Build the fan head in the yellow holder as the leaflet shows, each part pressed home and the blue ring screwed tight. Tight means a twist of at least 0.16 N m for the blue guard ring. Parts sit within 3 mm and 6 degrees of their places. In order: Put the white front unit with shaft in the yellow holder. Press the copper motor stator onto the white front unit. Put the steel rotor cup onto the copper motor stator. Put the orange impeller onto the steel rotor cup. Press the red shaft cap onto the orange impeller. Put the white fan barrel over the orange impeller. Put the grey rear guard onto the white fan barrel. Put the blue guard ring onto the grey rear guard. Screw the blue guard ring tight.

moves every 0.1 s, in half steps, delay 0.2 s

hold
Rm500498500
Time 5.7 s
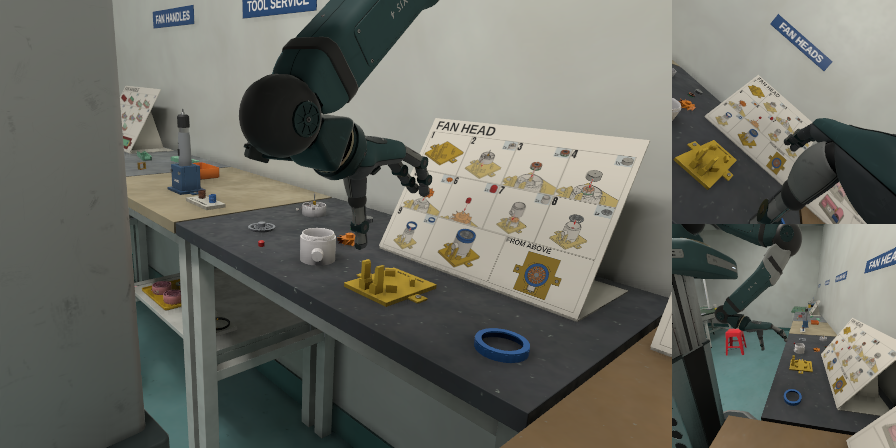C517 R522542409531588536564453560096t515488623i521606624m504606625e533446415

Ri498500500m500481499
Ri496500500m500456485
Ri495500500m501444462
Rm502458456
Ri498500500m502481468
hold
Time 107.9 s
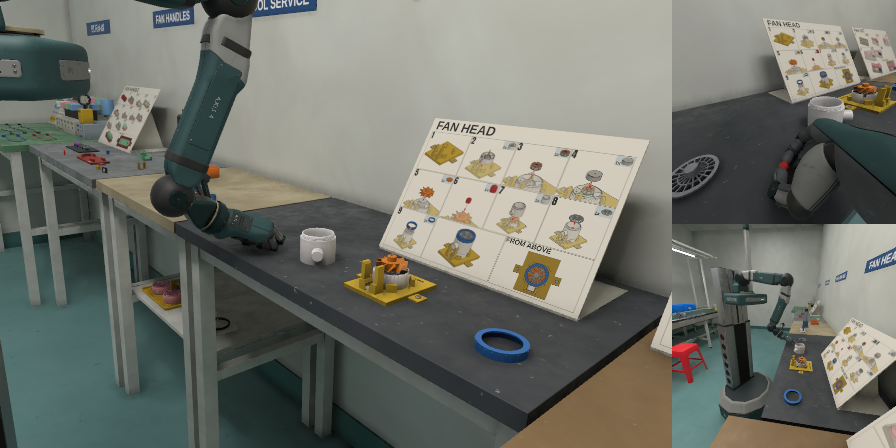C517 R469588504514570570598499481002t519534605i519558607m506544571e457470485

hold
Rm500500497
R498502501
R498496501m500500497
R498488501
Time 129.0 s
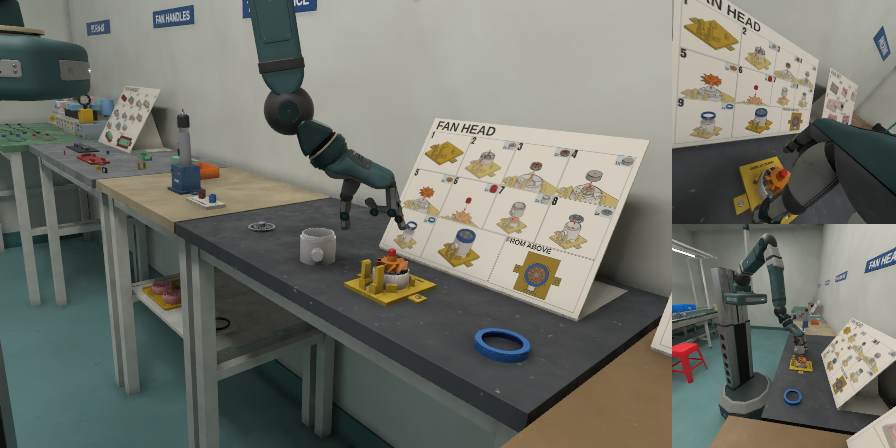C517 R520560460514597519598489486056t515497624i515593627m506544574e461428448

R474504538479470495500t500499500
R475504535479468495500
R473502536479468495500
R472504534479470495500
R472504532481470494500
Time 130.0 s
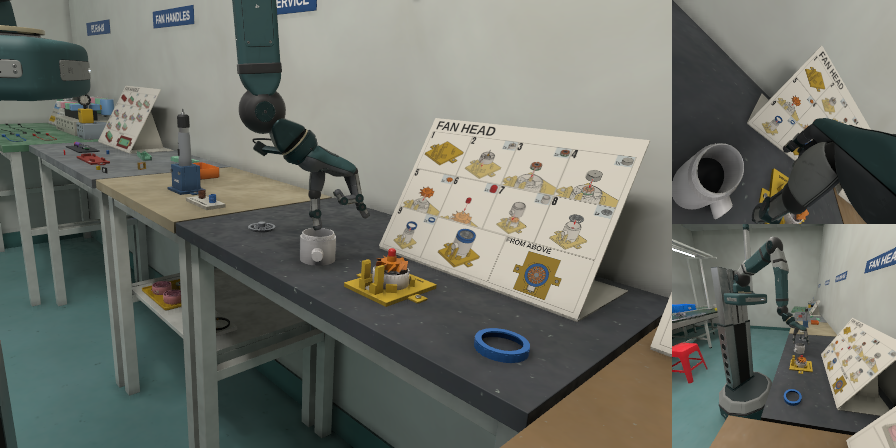C517 R507562475521597491589485544055t515499625i516595627m507544574e458428460

R469506527479468491500t500493499i500506498m499500503
R468504527479470491500t500495499i500504499m499500502
R469504527479470491500t500490499i500506498m500500503
R469504525479470491500i500501499
R469506525481470490500m500500501
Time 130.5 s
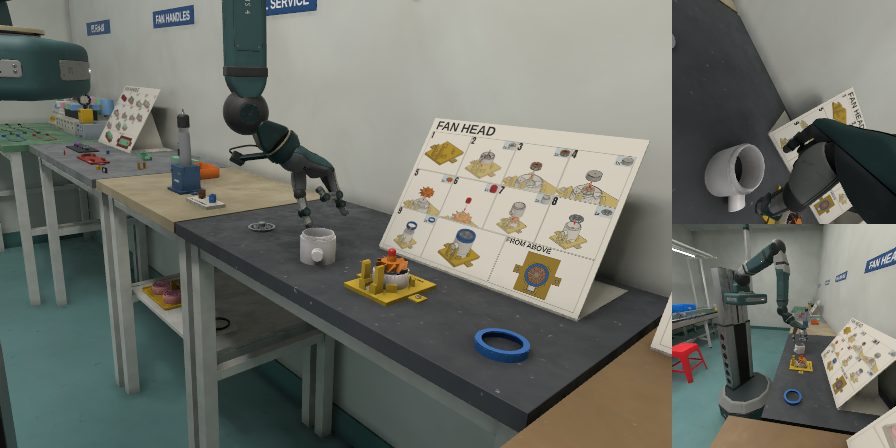C517 R500563482533592480571490570051t515503625i515595627m506544573e456428467

R474504521484476491500
R479504517487480494500
R485504510492486497500
R489502506495492498500
R495500504497496499500
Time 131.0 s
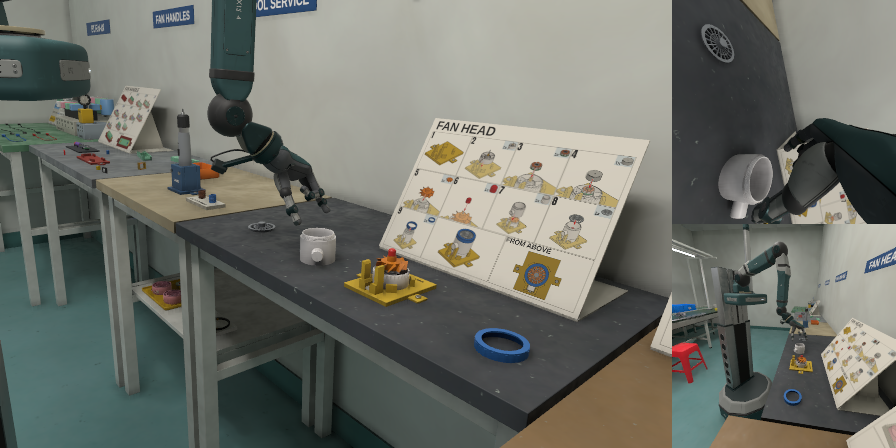C517 R493564487545585475551498586057t515498625i516595626m506544574e454429473

R497500503499498498500
hold
hold
hold
hold
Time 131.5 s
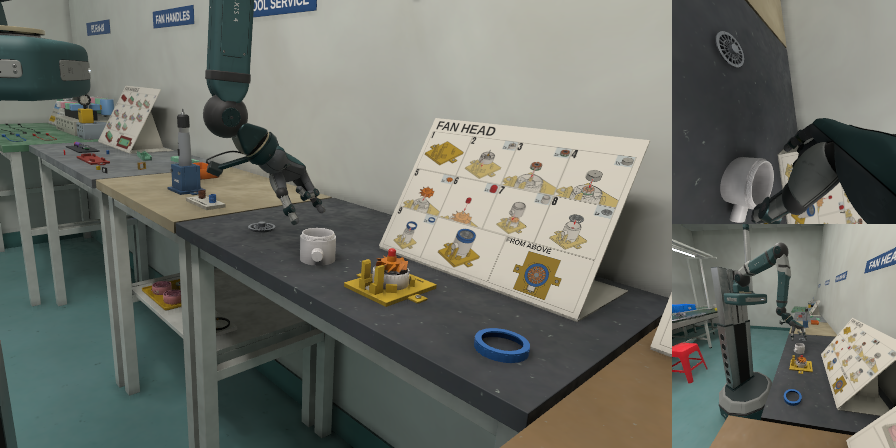C517 R492564489548584475547499588057t515498625i516595626m506544574e454430474

hold
R509516495
R515532490498504501500
R519538488501506502500
R517536489
R514528491500504500500
R511520494
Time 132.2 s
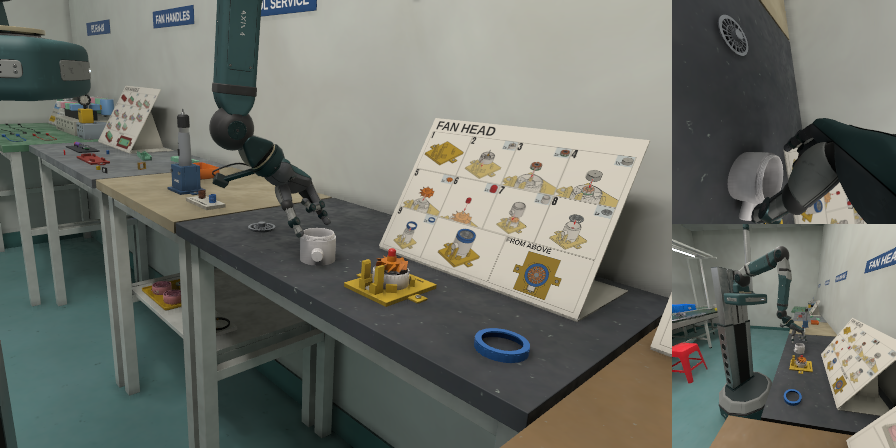C517 R495571487547584473550500587057t515498625i516595626m506544574e457435473

R507512497500502500500
R504508499
hold
hold
hold
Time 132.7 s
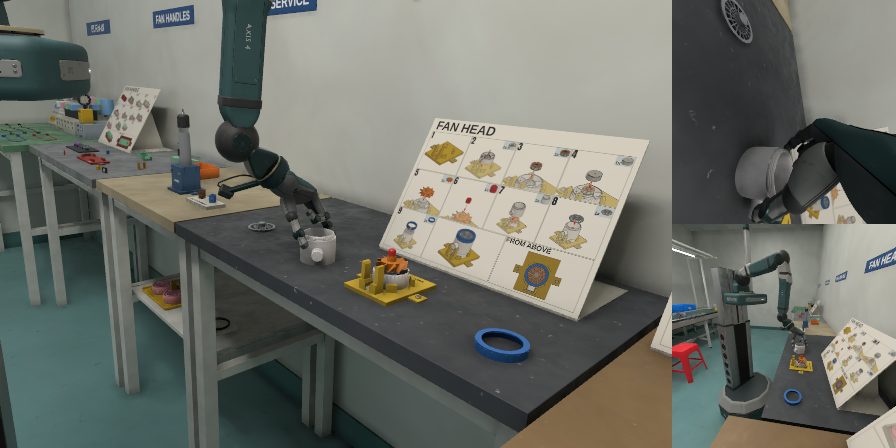C517 R497575485546584473551500586054t515500625i516593626m506544574e459440473

Rt500504500i500496500
hold
Rt500504500i500496500
Rt500504500i500496500
Rt500504500i500496500
Rt500504500i500496500
Rt500504500i500496500
Rt499504500i499496500
Rt499499500i499496500
Rt500503500i500497500
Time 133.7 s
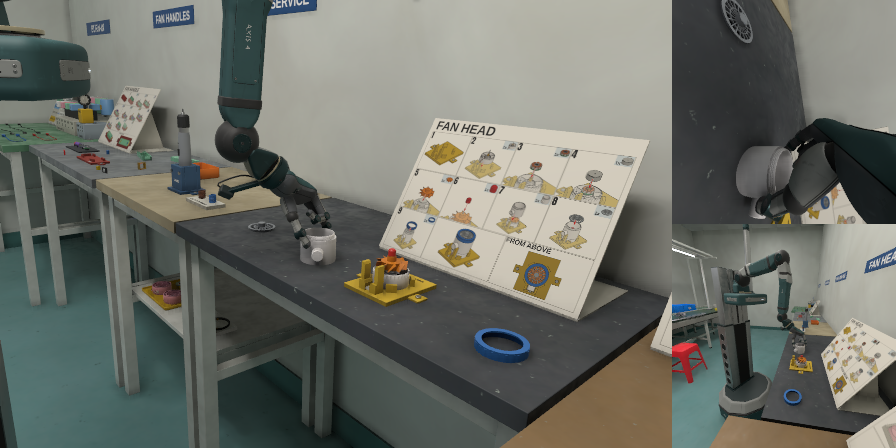C517 R497575485546584473551500586045t516506625i516587626m506544574e459440473

Rt501507500i501494500m500500498
Rt501512500i501491500m500500497
R502500499504506505500m500500497
R504498499509516514500t500511500i501490500m500500497
R506498498517528523500m500500497
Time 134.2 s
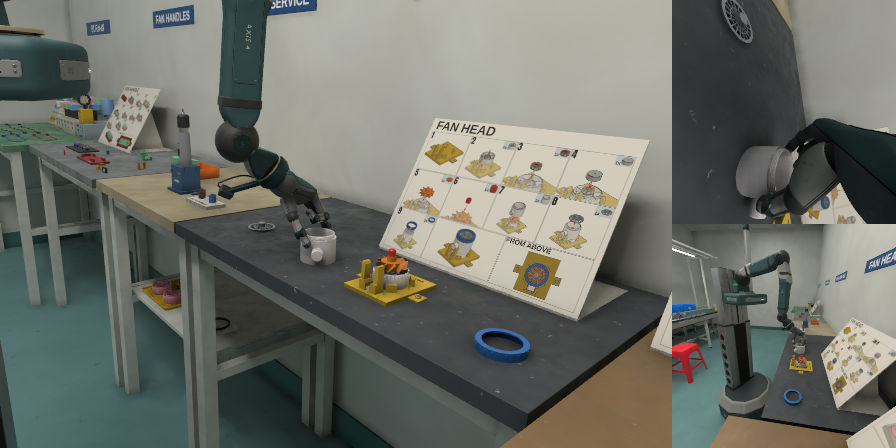C517 R497575485545585473553500585042t515507625i515585626m506544571e459440472

R507498497525540531500m500500497
R507498495529548532500i500489499m500500497
R507498495530552529500
R507498495528548524500m500500497
R505500496523538515500
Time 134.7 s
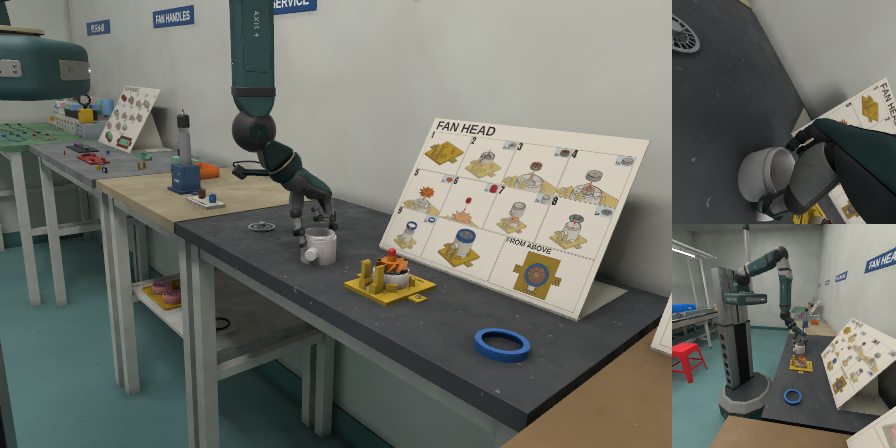C517 R498575485513598484580499560042t514507625i515585625m506544567e459436469

R501500497514524508500t502511500m500500497
R499500498506510504500
hold
Rm500501499
hold
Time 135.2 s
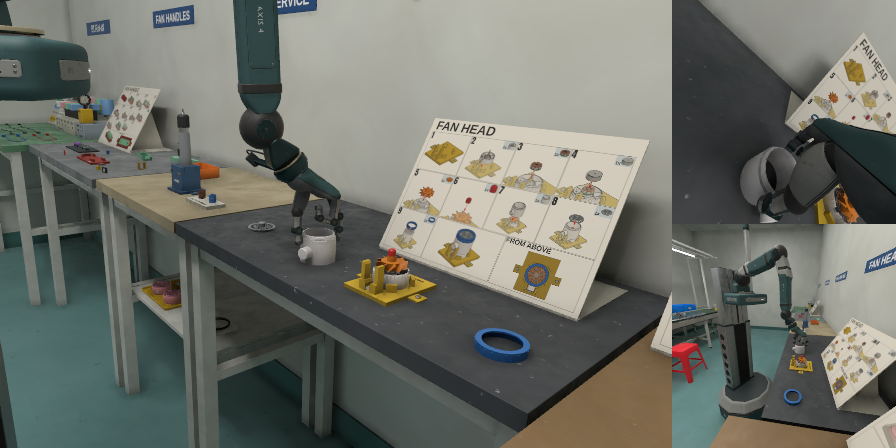C517 R498575485503600494590500543043t515507625i515585625m506544563e459435468

Rt500505500i500495500
R500500500t499500500i500500501m500499501
Rt500498500i500502500
Rt500496500i500504500
Rt500496500
Ri500504500
Rt500499500i500503500m500500505
Rm500500506
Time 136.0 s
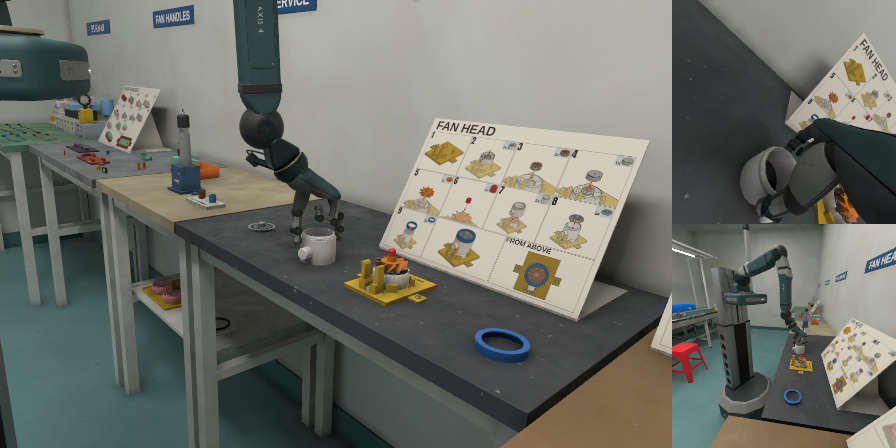C517 R498575485503600494590500543049t515503625i515590625m506544564e459435468

Rm500500506
Rm500500506
Rt500499500
hold
hold
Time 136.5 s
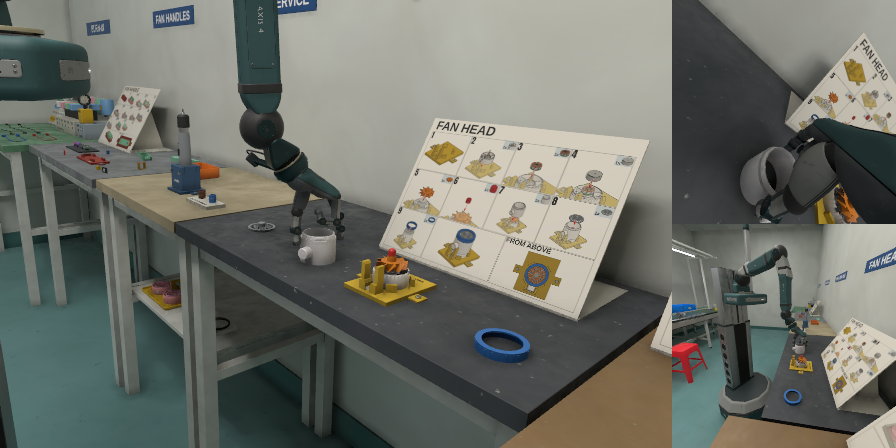C517 R498575485503600494590500543050t515502625i515592625m506543573e459435468

Rt500503500i500495500m500500501
hold
Rt500503500
Rt500503500i500495500
Rt500503500i500495500
Rt500503500i501500500
Rt500502500i501498500
Rt500506500i501494500m500500498
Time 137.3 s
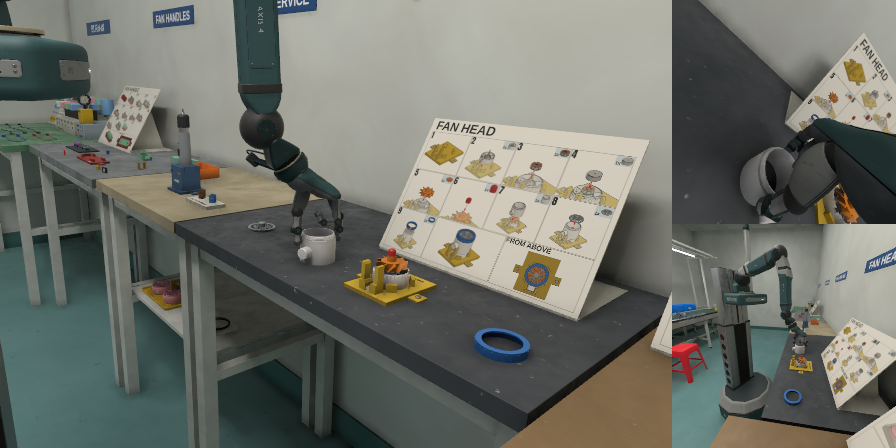C517 R498575485503600494590500543044t515505625i515585625m506543574e459435468

Rt500509500i500488500m500500497
Ri500489500m500500497
Rt500511500i500489500m500500497
Rt501511500m500500497
Ri501490499m500500497
Rm500500497
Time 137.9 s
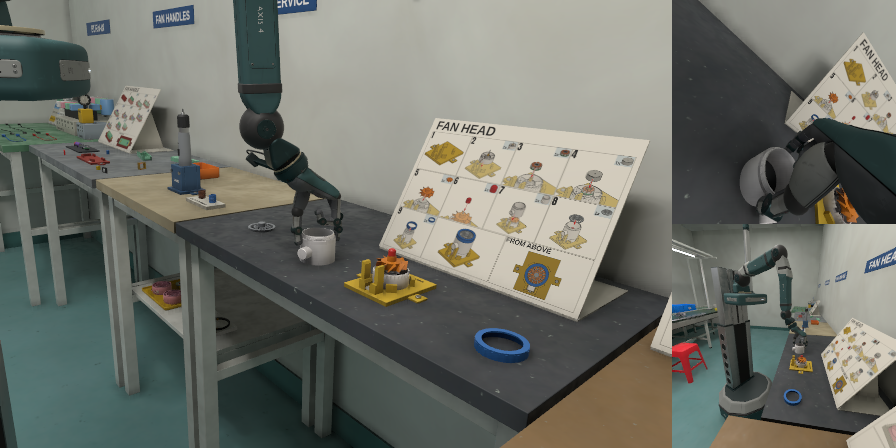C517 R498575485503600494590500543043t515506625i515584626m506543571e459435468

hold
R500494500m500500497
R500486500
R500472500m500500497
R500456500
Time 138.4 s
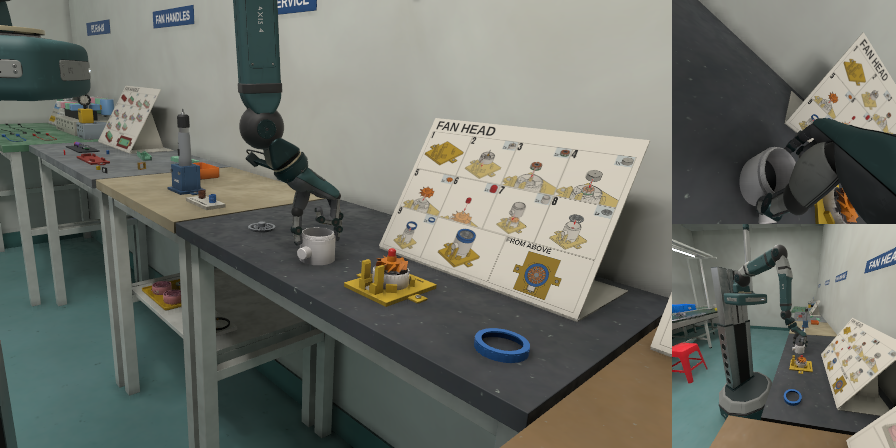C517 R498575485503600494590500543043t516506625i515584625m506544567e459435468

R500450500
R499458498m500501499
R500470500
R500480500
R500488500
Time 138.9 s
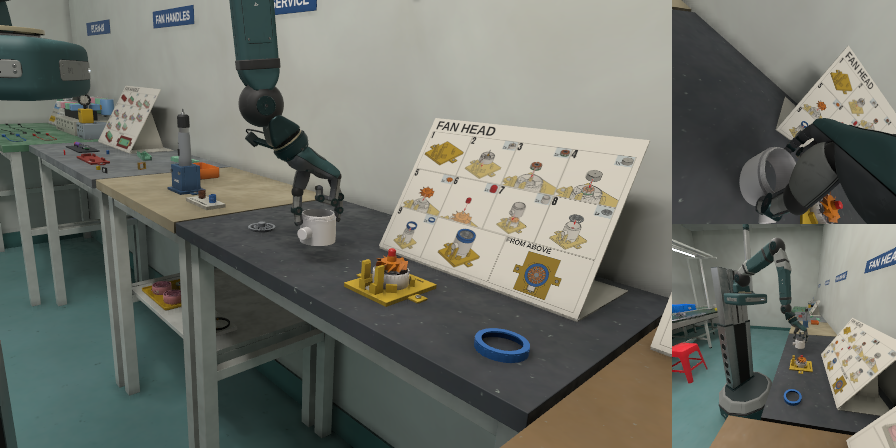C517 R498565485503600494590500543043t516506625i515584625m506544564e455425466

R502492499
hold
R500498500
hold
hold
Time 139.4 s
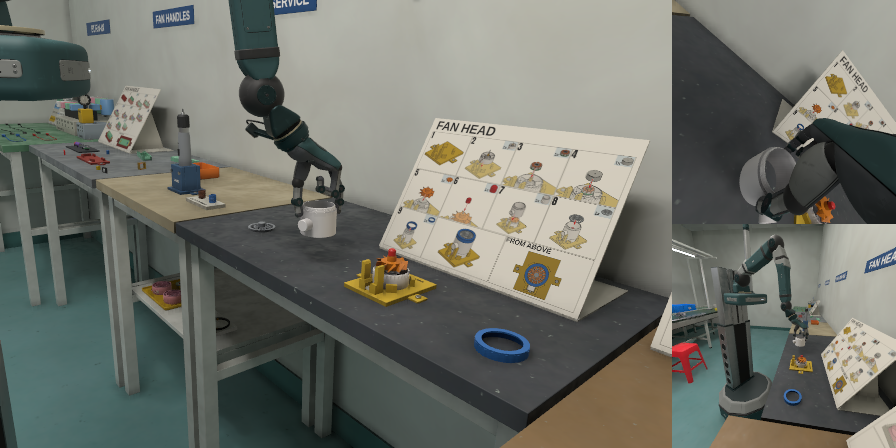C517 R498561485503600494590500543043t516506625i515584625m506544563e453423465

hold
R509496495500502500500
R518488487500504500500
R531480475500508500500
R543474467500510500500
R556468455499512498500
R563468446499514498500
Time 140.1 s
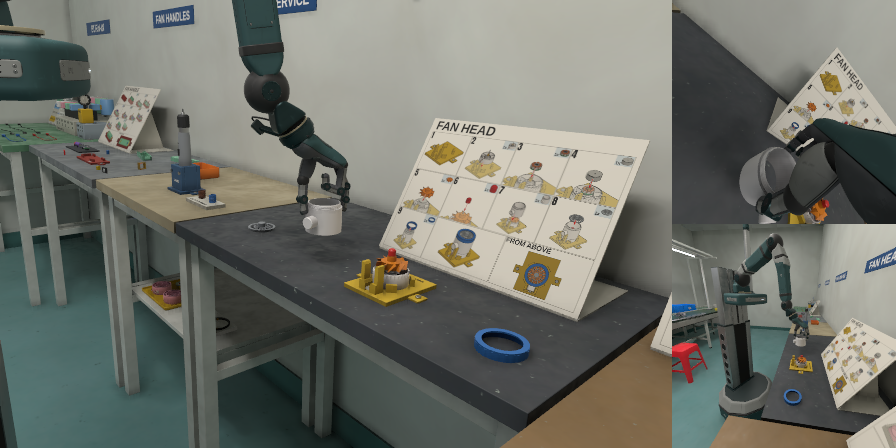C517 R501559482503600493591500541043t516506625i515584625m506544563e453421463

R565472439500514500500
R564480433498514501500
R563492429497514499500
R558500429499516498500
R549504437499514498500
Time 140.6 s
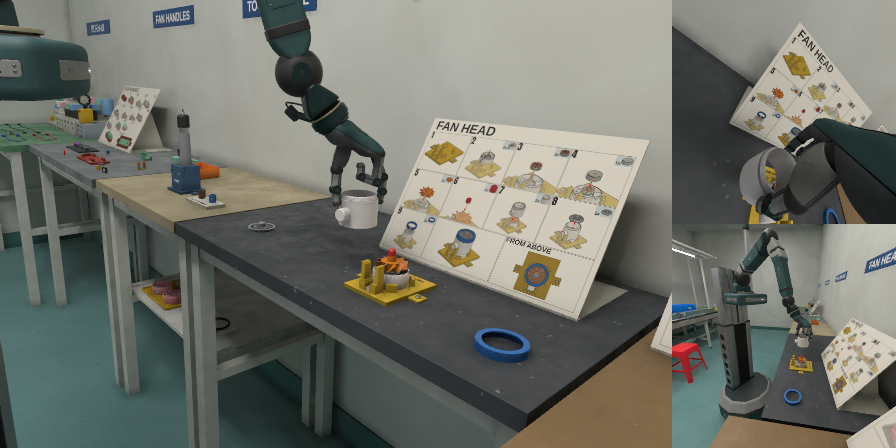C517 R517552468502600492596500529043t516506625i515584625m506544563e454419453

R536508448499510498500
R523508465499506498500
R514508480500504500500
R507508489
R502506495
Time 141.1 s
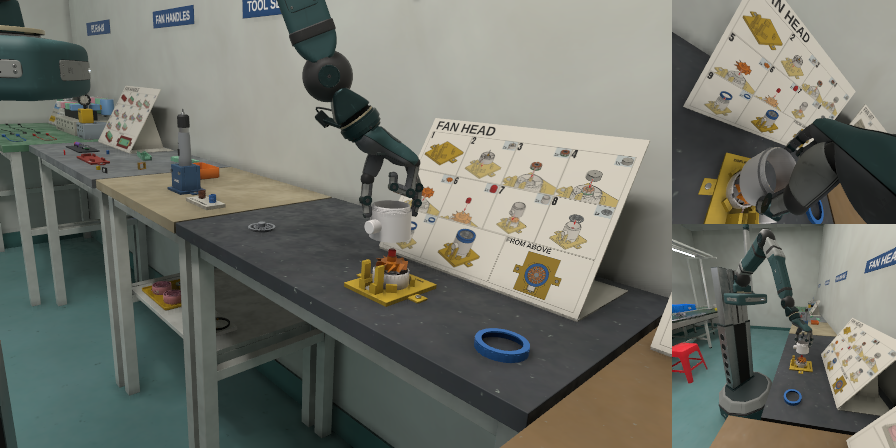C517 R529553454502600492598499518043t516506625i515584625m506544563e458424445

hold
hold
hold
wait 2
R500516500499498498500
R500534500497498499500
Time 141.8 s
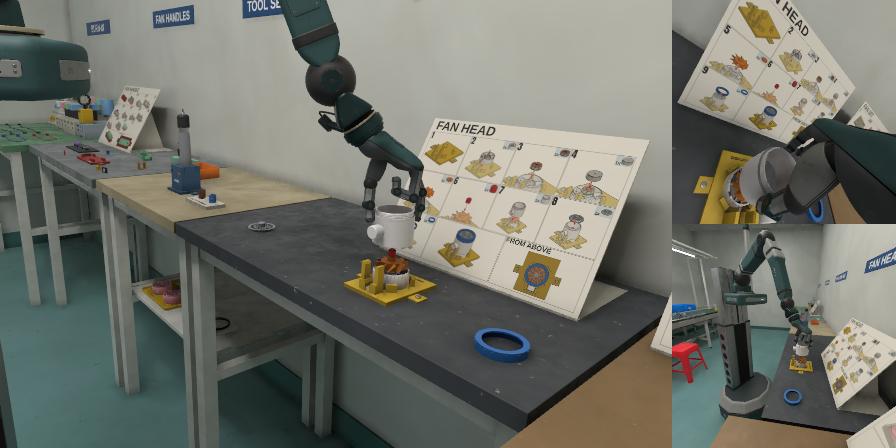C517 R529554452502600492598500518043t516506625i515584625m506544563e459424445

R500540500
R500538500
R500530500500500500500
R500522500
R500516500
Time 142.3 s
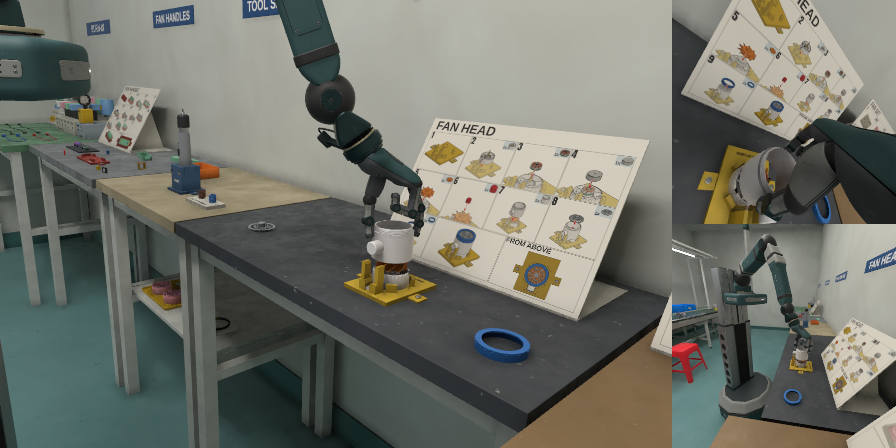C517 R529562452502600491598499519043t516506625i515584625m506544563e462430445

R500512500
R500508500
R500506500
hold
hold
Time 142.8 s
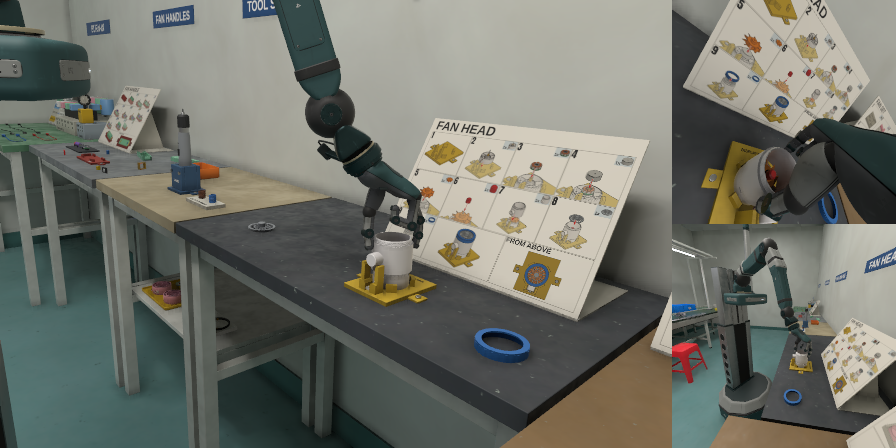C517 R530566452502600491598499519043t516506625i515584625m506544563e464434445

hold
R499506498t501520498i501482498
R499510498t502532496i502470495m500500501
R499514498502502499500t502536494i503466493
R499516498t502537493i504465492m500501500
R499518498501502502500i504465492
